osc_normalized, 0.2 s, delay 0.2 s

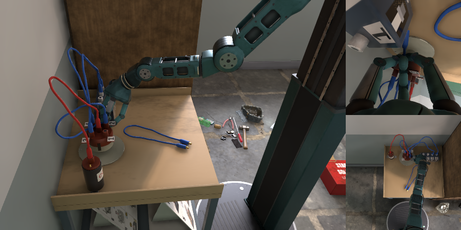R 638 -147 70, 50 34 -80, -54 84 2, 7, tips 0 -9 152, 12 7 154, 12 -7 130. Base. Camera 659 632 705, -26 -74 -62, -96 29 5

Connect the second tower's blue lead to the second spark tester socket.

[-0.031, -0.008, 0.016, -0.022, 0.035, -0.053, 1.00, 0.000, 0.000, 0.000, 0.000, 0.000, 0.000, 0.000, 0.000, 0.000, 0.000, 0.000, 0.000]
